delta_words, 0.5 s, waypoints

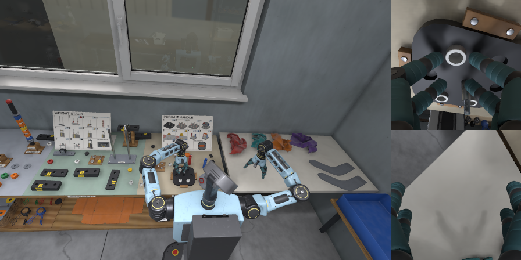R 508 1029 873, 0 100 -1, -81 1 59, 112, tips 19 -66 131, 19 66 131, -19 66 131, -19 -66 131. L 15 1202 971, 7 97 -23, 95 1 33, 28, tips 19 22 131, 19 -22 131, -19 -19 130, -19 19 130. Base. Camera 1236, 7 64 77, 99 -10 0

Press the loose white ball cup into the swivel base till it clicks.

R right 0t500500500i500500500m500500500r500500500 L up 16 tipaway 0 open 1t500500500i500500500m500497500r500503501 B500500500
